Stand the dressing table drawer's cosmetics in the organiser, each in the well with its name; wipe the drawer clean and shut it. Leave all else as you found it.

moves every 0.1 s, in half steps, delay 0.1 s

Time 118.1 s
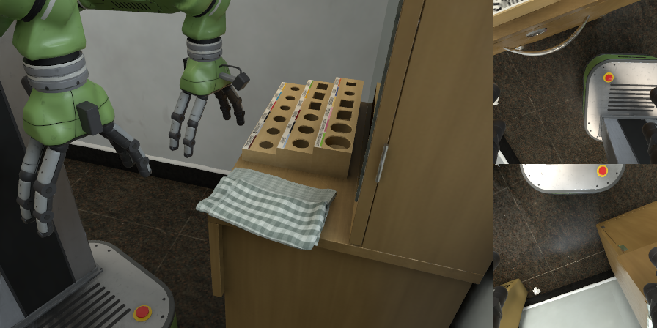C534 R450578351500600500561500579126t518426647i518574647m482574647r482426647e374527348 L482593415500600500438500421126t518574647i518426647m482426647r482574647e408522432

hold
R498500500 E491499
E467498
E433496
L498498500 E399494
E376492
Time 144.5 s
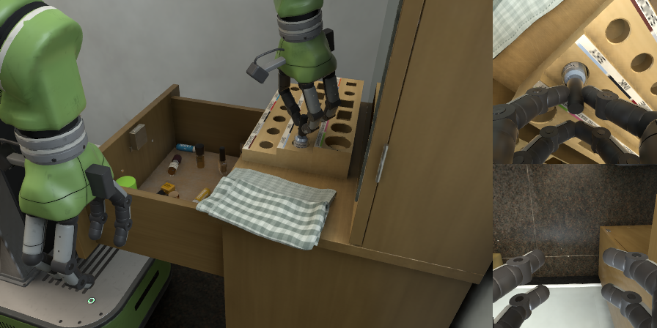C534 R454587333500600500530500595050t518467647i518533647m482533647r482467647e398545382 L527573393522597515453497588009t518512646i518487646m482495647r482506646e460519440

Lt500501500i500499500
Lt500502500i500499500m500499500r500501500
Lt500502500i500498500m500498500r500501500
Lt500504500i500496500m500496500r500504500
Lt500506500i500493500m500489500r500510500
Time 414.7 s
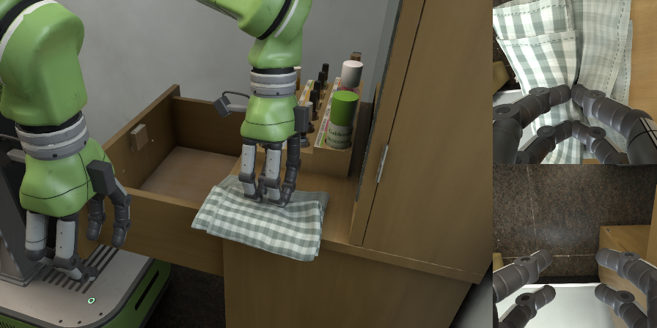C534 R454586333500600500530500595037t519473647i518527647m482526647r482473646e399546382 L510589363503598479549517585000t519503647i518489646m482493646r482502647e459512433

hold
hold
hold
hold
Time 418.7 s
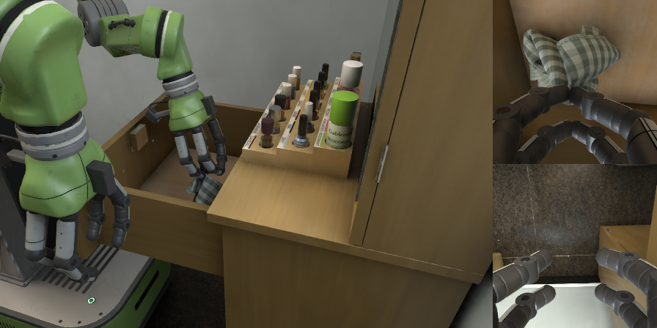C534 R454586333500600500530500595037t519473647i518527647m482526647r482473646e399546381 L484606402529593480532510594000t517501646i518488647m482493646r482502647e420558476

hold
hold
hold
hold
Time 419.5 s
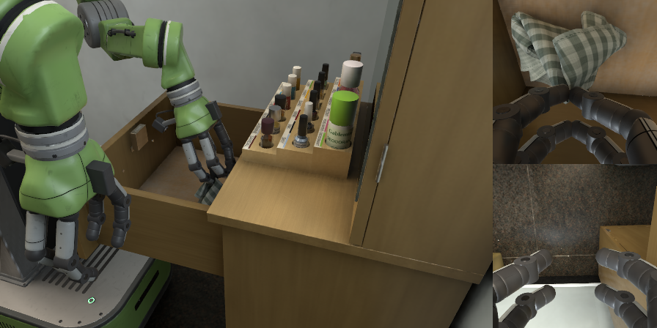C534 R454586333500600500530500595037t519473647i518527647m482526647r482473646e399546381 L490609402540589478532509594000t517501646i518488647m482493646r482502647e420560477

L571548520494498460500
L559554534498498467500
L534554554503496484500
L510552572511496501500
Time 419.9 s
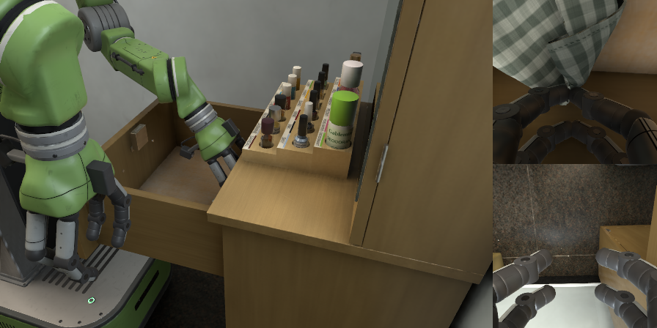C534 R454586333500600500530500595037t519473647i518527647m482526647r482473646e399546381 L504620407560577477532504595000t517501646i518489647m482493646r482502647e418563481

L500552580516496510500
L497552578516496512500
L498546568514496510500
L500536548511498507500
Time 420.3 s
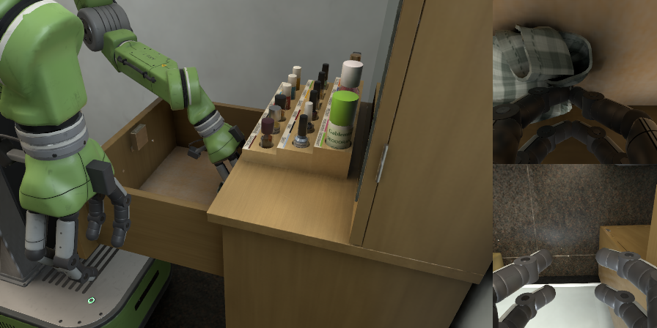C534 R454586333500600500530500595037t519473647i518527647m482526647r482473646e399546381 L504630423555582486529497596000t517501646i518489647m482493646r482502647e416564485

L504522505503500503500
L507516462494502500500
L509516430486504496500
L508516413482504495500
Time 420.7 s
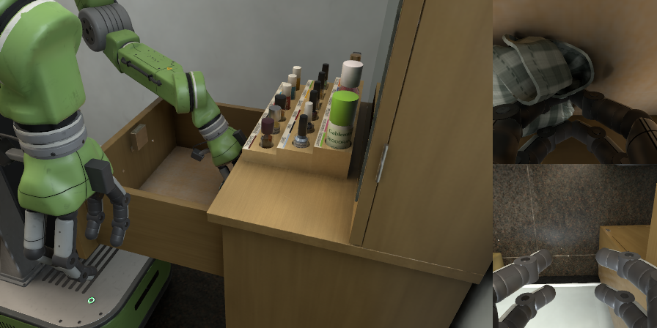C534 R454586333500600500530500595037t519473647i518527647m482526647r482473646e399546381 L506633419554582483530499595000t517502646i518489647m482493646r482502647e419563482

L498518408477506499500
L486518410472510505500
L475518414467512508500
L469518413465512509500t501468477
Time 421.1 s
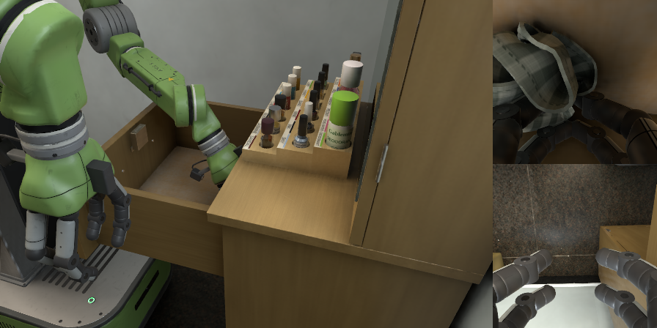C534 R454586333500600500530500595037t519473647i518527647m482526647r482473646e399546381 L506633402553579468534515593000t517501646i518489647m482493646r482502647e423562477

L467518414463514509500
L467518416466514511500
L472518431471512509500
L477516446477508507500
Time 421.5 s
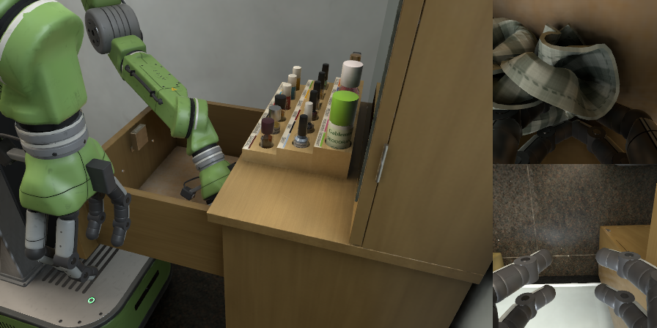C534 R454586333500600500530500595037t519473647i518527647m482526647r482473646e399546381 L500633384544571445540539583000t517501646i518489647m482493646r482502647e425562473

L482516468
L487516477494502502500
hold
hold
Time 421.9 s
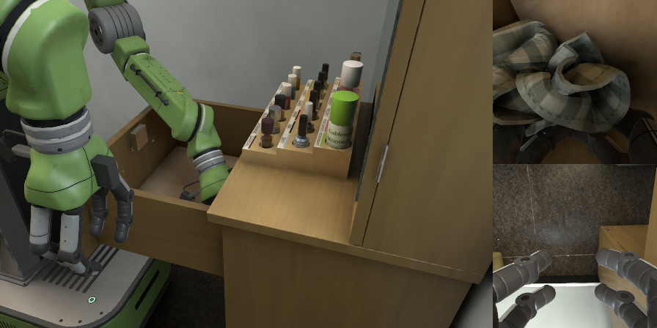C534 R455586334500600499530501595037t519473647i518527647m482526647r482473646e399546382 L500633381541567438542547578000t516504647i518491647m482493646r482502647e427561472

Lt502465476
hold
hold
hold
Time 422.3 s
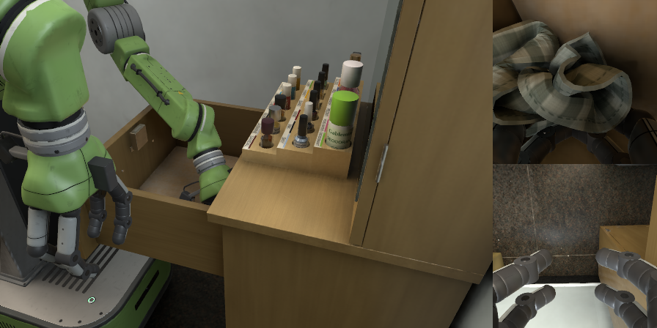C534 R454586334500600499530501595037t519473647i518527647m482526647r482473646e399546381 L499633381540567437543547577000t517505647i518492648m482493646r482502647e427561472

hold
hold
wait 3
L503518522510492499500
L512518551516492497500
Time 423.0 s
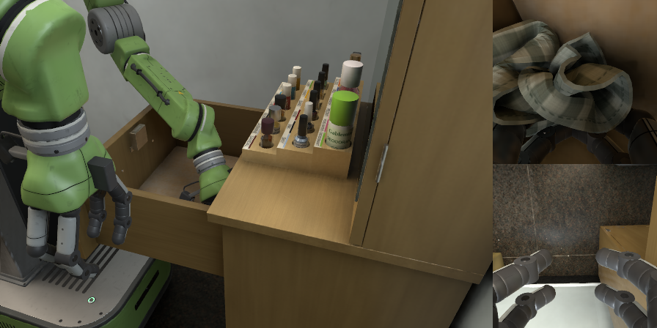C534 R454586333500600500530501595037t519473647i518527647m482526647r482473646e399546381 L499633381540567437543547577000t517504647i518492648m482493646r482502647e427561472

L499516509506494500500
L478514452492500502500t502469477
L477512447i500548464
L486512477
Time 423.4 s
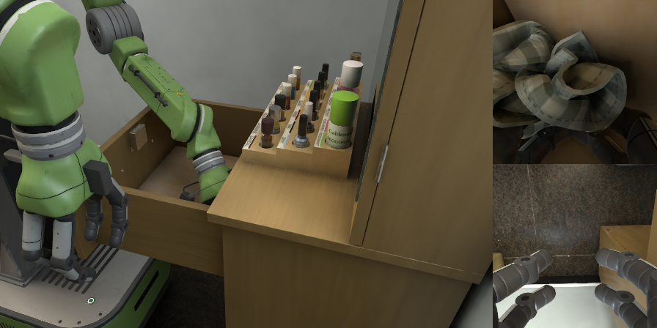C534 R454586333500600500530500595037t519473647i518527647m482526647r482473646e399546381 L499633381541567439542546578000t516502646i518491648m482493646r482502647e427561472

L504514520510496499500
L513514548516492497500
L499514509508496498500
L479512452494500502500t502470478
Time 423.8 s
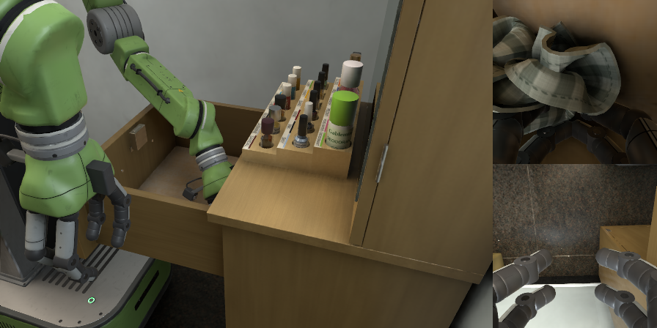C534 R454586332500600500530500595037t519473647i518527647m482526647r482473646e399546381 L501634385542569442541543581000t516499645i518487648m482493646r482502647e426562474

L477512448490502503500
L486512477497500503500i500547463
L505512522510496499500
L512512551516494497500
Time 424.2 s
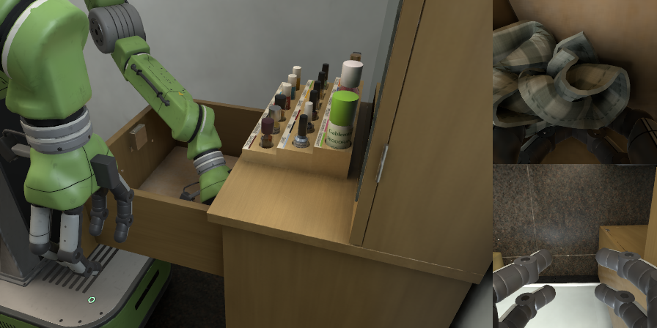C534 R455586334500600499530501595037t519473647i518527647m482526647r482473646e399546382 L500634381540567438542547578000t516502646i518490648m482493646r482502647e427561472

L499512509506496498500
L479512452494500502500
L477512448492502502500
L481512473497502505500
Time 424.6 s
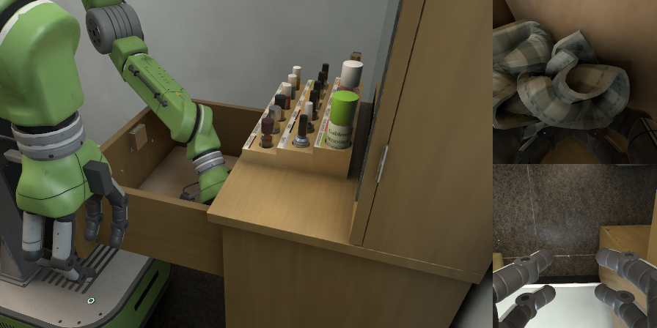C534 R454586333500600500530500595037t519473647i518527647m482526647r482473646e399546381 L499634381541568439541545579000t516502646i518491648m482493646r482502647e427561472

L462512487505502515500
L435508499515504529500
L410508507521510542500
L401510512522512552500e501498496
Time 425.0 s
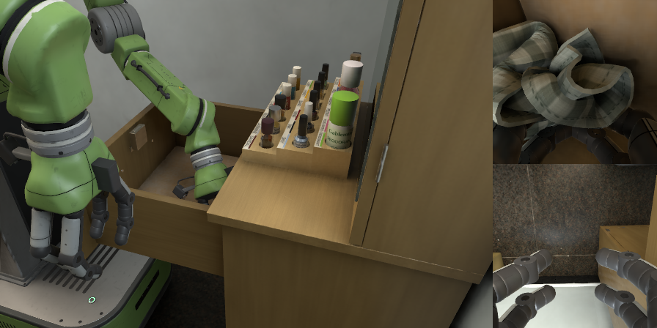C534 R455586333499600500530500595037t519473647i518527647m482526647r482473646e399546381 L493634383529575441538548579000t515503646i518491648m482493646r482502647e426561473

L403512512522512556500e515494483
L410514507521514559500e527486473
L410512507521514559500t503466477e533480466
L405508511521514560500e535480464
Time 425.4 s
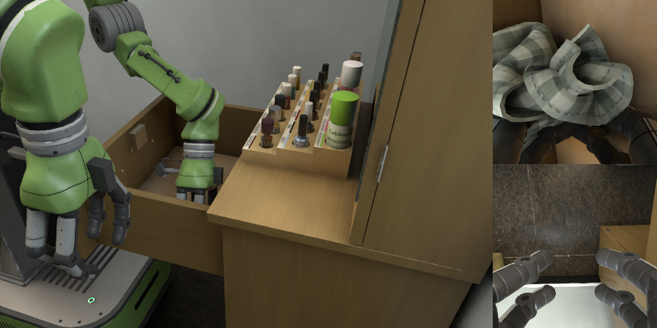C534 R454586333499600500530500595037t519473647i518527647m482526647r482473646e399546381 L472635388486587452527550583000t516504646i518492648m482493646r482502647e429559471

L399502513521516559500
L395498514521516559500r500457463
L394500517518514557500
L394502517517514555500
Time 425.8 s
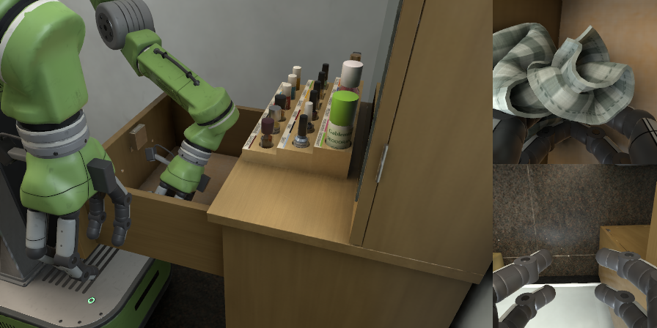C534 R454586333500600500530500595037t519473647i518527647m482526647r482473646e399546381 L456634393453580464518549586000t516504647i518492648m482492647r482501646e434557467

L404504514514512546500
L419504511511508536500t502465476r500458464
L446506502507504521500
L469506495505502509500
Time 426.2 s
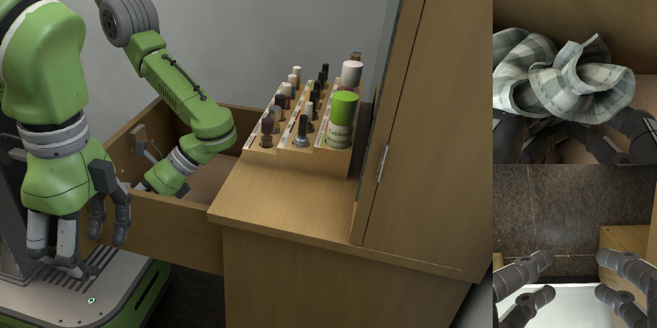C534 R455586333500600500530500595037t519473647i518527647m482526647r482473646e399546381 L440633397429564472510548587000t517504647i518492648m482492647r482500646e438554462

Li500543464
hold
hold
hold
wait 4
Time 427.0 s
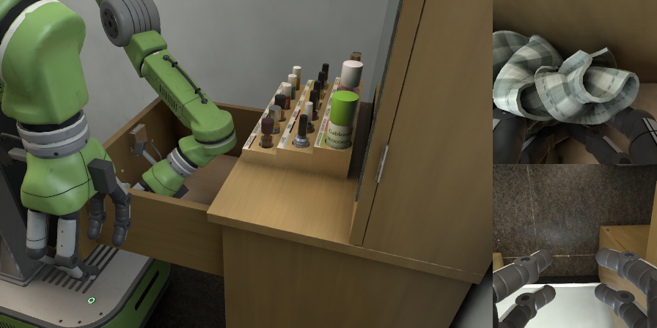C534 R454586333500600500530500595037t519473647i518527647m482526647r482473646e399546381 L440633397428564473509548587000t518506648i518493647m482492647r482500646e439553462

L484506495
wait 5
L486506502506502500500
L496514539513504496500
L506522565517506495500m500545465
L493522523508502498500i500543465
